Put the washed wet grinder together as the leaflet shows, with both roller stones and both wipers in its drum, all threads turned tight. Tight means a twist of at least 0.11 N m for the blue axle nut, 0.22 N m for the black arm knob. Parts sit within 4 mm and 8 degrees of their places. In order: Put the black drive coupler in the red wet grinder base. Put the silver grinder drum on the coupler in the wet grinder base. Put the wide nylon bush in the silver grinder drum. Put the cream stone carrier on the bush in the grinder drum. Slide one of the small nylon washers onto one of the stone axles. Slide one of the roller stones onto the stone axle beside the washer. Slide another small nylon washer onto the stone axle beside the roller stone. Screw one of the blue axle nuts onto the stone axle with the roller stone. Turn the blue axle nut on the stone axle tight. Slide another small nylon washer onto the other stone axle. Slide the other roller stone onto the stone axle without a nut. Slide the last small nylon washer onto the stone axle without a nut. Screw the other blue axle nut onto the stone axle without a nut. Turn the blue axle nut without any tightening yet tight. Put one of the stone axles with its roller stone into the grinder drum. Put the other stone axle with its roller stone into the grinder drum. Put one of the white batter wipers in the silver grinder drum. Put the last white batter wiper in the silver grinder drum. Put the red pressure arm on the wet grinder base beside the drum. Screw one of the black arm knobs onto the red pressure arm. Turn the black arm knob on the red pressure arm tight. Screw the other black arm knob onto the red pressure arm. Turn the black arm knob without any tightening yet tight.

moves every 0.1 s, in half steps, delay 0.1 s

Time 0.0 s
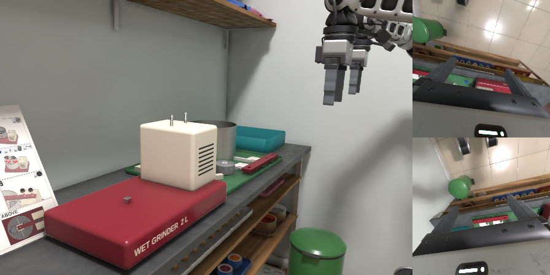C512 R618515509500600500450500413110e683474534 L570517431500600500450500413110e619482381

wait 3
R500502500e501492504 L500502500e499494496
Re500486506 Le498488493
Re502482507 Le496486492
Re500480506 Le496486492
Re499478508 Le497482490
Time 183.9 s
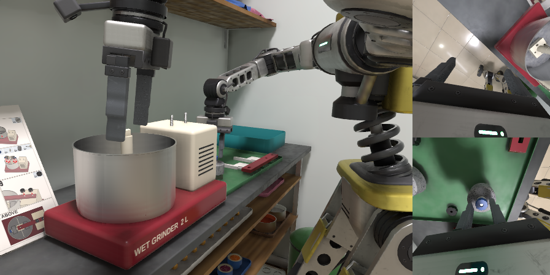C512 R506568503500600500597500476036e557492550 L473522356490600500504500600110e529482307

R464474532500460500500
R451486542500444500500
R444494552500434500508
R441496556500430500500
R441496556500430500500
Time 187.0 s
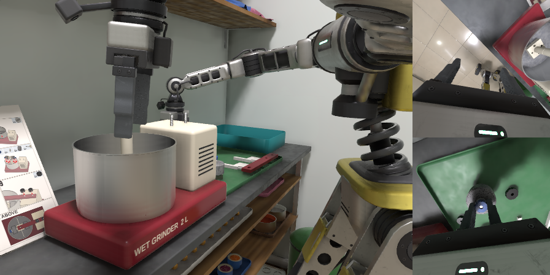C512 R472567533500600500554501584026e541493541 L474522360493600501498499600074e528481308

R536408434480488508500 L519486579517460482500
R541412423478486509500 L521484586517456481500
R543414420476486509500 L522482588515454480500
R545414420477488507500 L522482588515454480500
R545414418478488507500 L522482590518454479500e470492532
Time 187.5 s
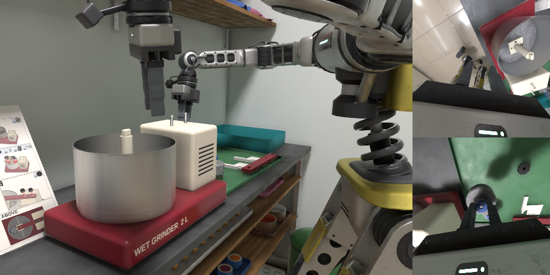C512 R482545515493598481543520588026e554486549 L479518381506599515460489591036e518480316

R545416418480488508500 L522484590518454479500e476490528
R545418418483488507500 L520482589517454481500
R548420417483488507500 L518482589517454481500
R545422412478488507500e512478502 L518480589517454481500
R541430406473486510500 L520482589517454481500
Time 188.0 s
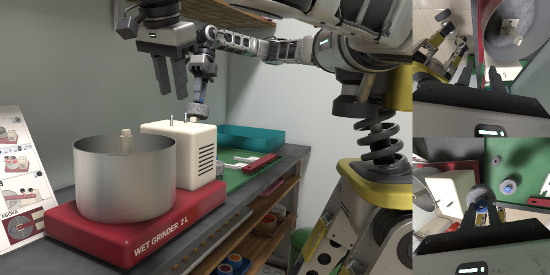C512 R494523494490593464531537587026e561482551 L484513405513593535424487563036e511479325

R520448393465484515500 L518480589517454481500
R496464382458482517500 L515482584517456481500
R475472390463484510500 L513486572515462482500
R462476408473486503500 L511488559513470486500
R464480433482490502500 L508490543510478491500
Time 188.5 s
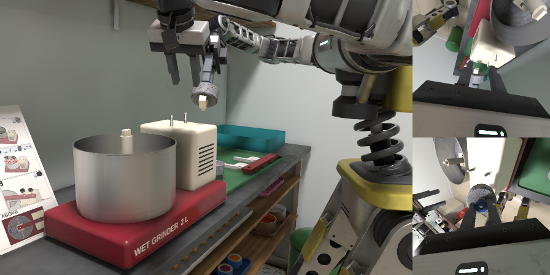C512 R498511466488577437514564575026e556481550 L488508428511584553404496526036e505478332

R475486455489494502500 L505494529506484494500
R486490478 L503496516
hold
hold
hold
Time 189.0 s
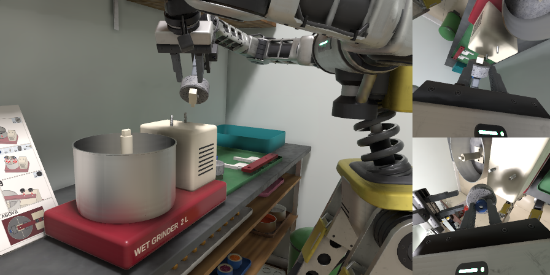C512 R492508455490571430510570571026e546482545 L490507435508581559401500514036e504478335

L504512508502494505500
L507526517503488510500
L509532522503488510500
L507532523501492509500
L504528520501496504500
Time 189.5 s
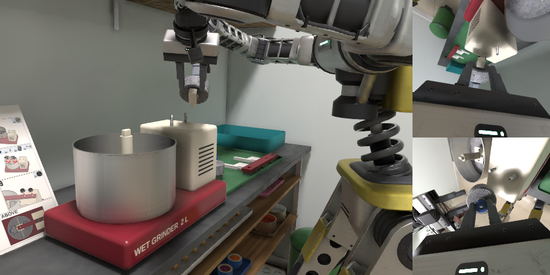C512 R492508455490571430510570570026e546482545 L491512439499580561400494507036e504478335

L501524515
L501514509
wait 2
L500498500500500500464
hold
L500500500
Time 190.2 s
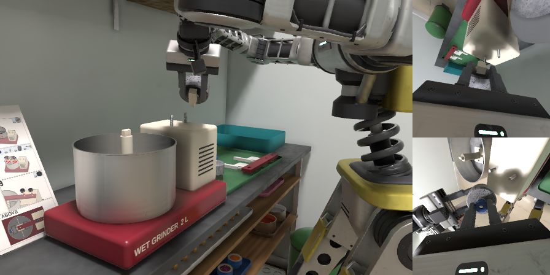C512 R492508455490571430510570570026e546482545 L491516442498580561400493505036e502480338

hold
hold
hold
hold
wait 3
R500498500492528474504
